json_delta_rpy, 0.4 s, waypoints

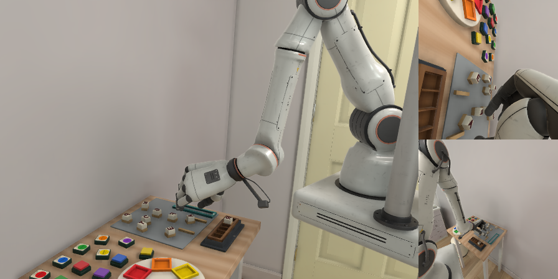R 466 276 866, 65 -26 -71, 38 93 0, 25, tips 21 34 177, 22 99 178, 9 62 105, -14 57 94, -30 55 84. Base. Camera -256 968 1326, 67 -70 -24, -71 -70 6

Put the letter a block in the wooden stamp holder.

{"arm": {"position": {"x": 0.8, "y": 0.4, "z": -20.2}, "rotation": {"roll": 0.0, "pitch": -0.3, "yaw": -0.1}, "grip": 0.10, "thumb": {"thumb_x": 0.1, "thumb_y": 8.7, "thumb_z": -1.0}, "index": {"index_x": 0.2, "index_y": -9.4, "index_z": -0.9}, "middle": {"middle_x": 0.0, "middle_y": -0.4, "middle_z": -0.3}, "ring": {"ring_x": -0.1, "ring_y": 0.1, "ring_z": -0.1}, "little": {"little_x": 0.4, "little_y": -0.1, "little_z": 0.0}}, "base": {"forward": 0.0, "left": 0.2, "turn_left": 0.0}}
